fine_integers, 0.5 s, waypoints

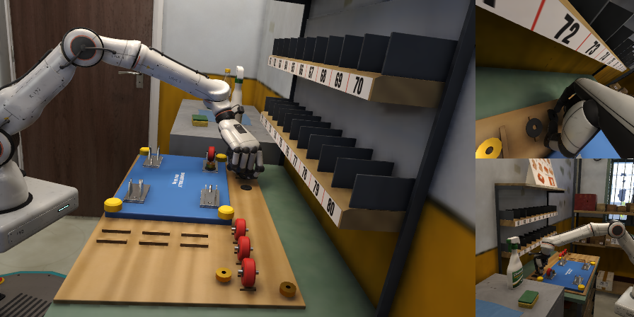R 693 334 14, 3 -2 -100, 87 -50 4, 11, tips 25 44 153, 25 90 157, 9 61 95, -14 58 85, -30 58 77. Base. Camera 888 -692 423, -20 93 -31, 96 24 12
69304,33440,1415,26861,15589,234,1074,2486,4370,15331,2502,9024,15669,905,6124,9497,-1380,5786,8489,-3007,5779,7665,0,0,0

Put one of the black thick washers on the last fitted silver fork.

69253,33473,2497,26857,15592,239,0,2523,5050,15164,2639,8070,15321,906,6286,8994,-1470,6054,7986,-3034,5928,7267,-5,-8,0
